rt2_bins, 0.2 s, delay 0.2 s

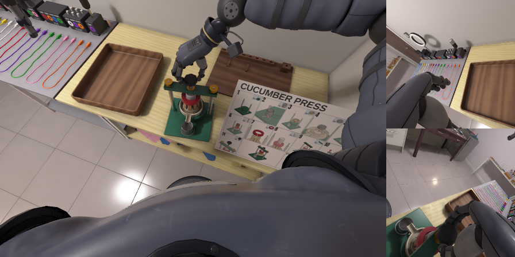R 467 -80 238, 0 0 -100, 2 100 0, 39, tips 16 19 124, 24 73 125, 7 73 125, -10 43 56, -22 41 51. L 552 269 430, 1 0 -100, -97 -26 0, 96, tips 15 12 123, 21 -106 124, 4 -106 125, -13 -107 122, -28 -104 102. Base. Head -12 66. Camera 109 -12 654, 40 -8 -91, -21 -98 0

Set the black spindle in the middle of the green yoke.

0 127 128 127 128 128 78 191 128 128 128 128 128 128 128 128 128 128 128 128 128 128 128 128 128 128 128 128 128 0 128 128 128 128 128 128 128 128 128 128 128 128 128 128 128 128 128 128 128 128
